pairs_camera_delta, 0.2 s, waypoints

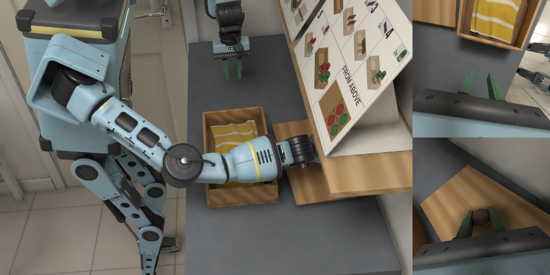R 330 40 1393, 43 3 90, 86 28 -42, 33. L 87 -202 1506, 10 80 60, -99 9 4, 29. Camera 1038, -10 -73 -68

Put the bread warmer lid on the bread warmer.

R: position x=-2 y=-16 z=-12 rotation rx=+0.1 ry=+0.2 rz=-0.1 grip=-10 | L: position x=+0 y=+1 z=+0 rotation rx=+0.2 ry=+0.1 rz=+0.3
